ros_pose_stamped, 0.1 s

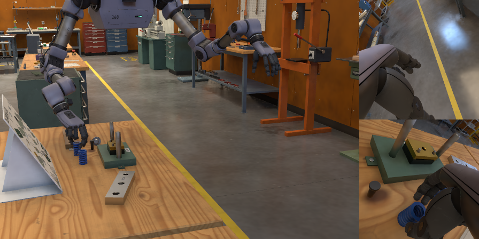R 439 -387 51, 0 0 -100, 88 48 0, 40, tips 15 19 124, 23 74 125, 5 75 126, -11 40 66, -27 38 59. L 593 425 293, 0 0 -100, -100 0 0, 96, tips 15 12 123, 26 -105 124, 5 -106 125, -16 -106 122, -40 -102 103. Base. Camera 2120 -827 571, -85 46 -25, 48 88 -1
right_pose: {position: {x: 0.4385, y: -0.3870, z: 0.0508}, orientation: {x: 0.508, y: 0.861, z: 0.000, w: 0.000}}
right_gripper: {position: 0.0403}
right_thumb: {thumb_x: 0.0151, thumb_y: 0.0192, thumb_z: 0.1241}
right_index: {index_x: 0.0229, index_y: 0.0743, index_z: 0.1253}
right_middle: {middle_x: 0.0050, middle_y: 0.0747, middle_z: 0.1256}
right_ring: {ring_x: -0.0113, ring_y: 0.0400, ring_z: 0.0665}
right_little: {little_x: -0.0270, little_y: 0.0375, little_z: 0.0591}
left_pose: {position: {x: 0.5926, y: 0.4246, z: 0.2926}, orientation: {x: -0.707, y: 0.707, z: 0.000, w: 0.000}}
left_gripper: {position: 0.0960}
left_thumb: {thumb_x: 0.0150, thumb_y: 0.0120, thumb_z: 0.1231}
left_index: {index_x: 0.0259, index_y: -0.1055, index_z: 0.1244}
left_middle: {middle_x: 0.0050, middle_y: -0.1062, middle_z: 0.1253}
left_ring: {ring_x: -0.0161, ring_y: -0.1063, ring_z: 0.1217}
left_little: {little_x: -0.0397, little_y: -0.1020, little_z: 0.1032}
base: {forward: 0.0000, left: 0.0000, turn_left: 0.000}

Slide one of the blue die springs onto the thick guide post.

right_gripper: {position: 0.0313}
right_thumb: {thumb_x: 0.0151, thumb_y: 0.0233, thumb_z: 0.1241}
right_index: {index_x: 0.0229, index_y: 0.0693, index_z: 0.1253}
right_middle: {middle_x: 0.0050, middle_y: 0.0689, middle_z: 0.1251}
right_ring: {ring_x: -0.0115, ring_y: 0.0399, ring_z: 0.0659}
right_little: {little_x: -0.0273, little_y: 0.0372, little_z: 0.0587}
left_pose: {position: {x: 0.5926, y: 0.4248, z: 0.2928}, orientation: {x: -0.707, y: 0.707, z: 0.000, w: 0.000}}
base: {forward: 0.0001, left: 0.0000, turn_left: 0.000}
